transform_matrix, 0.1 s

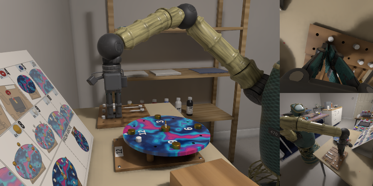R 813 -104 34, 0 -1 -100, -9 -100 1, 7. Camera 889 598 284, -23 -94 -25, -97 24 -2
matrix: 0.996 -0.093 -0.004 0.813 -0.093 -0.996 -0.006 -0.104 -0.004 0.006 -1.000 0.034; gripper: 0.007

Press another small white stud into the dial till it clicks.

matrix: 0.996 -0.093 -0.004 0.812 -0.093 -0.996 -0.007 -0.099 -0.003 0.008 -1.000 0.049; gripper: 0.006
